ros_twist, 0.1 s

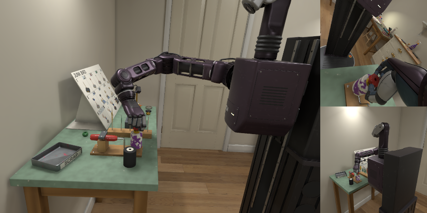R 439 -39 96, 0 1 -100, -70 71 0, 13, tips 14 22 90, 14 57 92, 6 38 53, -8 36 47, -18 35 43. Base. Camera 338 602 400, 3 -95 -30, -100 -5 7

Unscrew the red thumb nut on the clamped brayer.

twist: {linear: {x: 0.000, y: 0.000, z: 0.000}, angular: {x: 0.01, y: 0.01, z: -0.78}}
gripper: {position: 0.015}
thumb: {thumb_x: 0.000, thumb_y: -0.026, thumb_z: 0.006}
index: {index_x: -0.002, index_y: 0.033, index_z: 0.006}
middle: {middle_x: 0.000, middle_y: 0.000, middle_z: 0.000}
ring: {ring_x: 0.000, ring_y: 0.000, ring_z: 0.000}
little: {little_x: 0.000, little_y: 0.000, little_z: 0.000}
cmd_vel: {linear: {x: 0.000, y: 0.000}, angular: {z: 0.00}}
